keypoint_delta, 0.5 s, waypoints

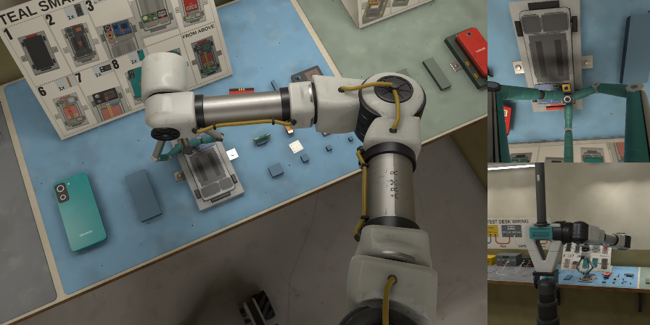R -137 994 415, 0 100 0, -98 0 18, 18, tips 0 -15 166, 12 7 167, -14 8 167. Base. Camera 993, -1 93 36, 100 1 0

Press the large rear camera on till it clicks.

R501493500503500500495500502t500499501i502501500m500500501 B500500500
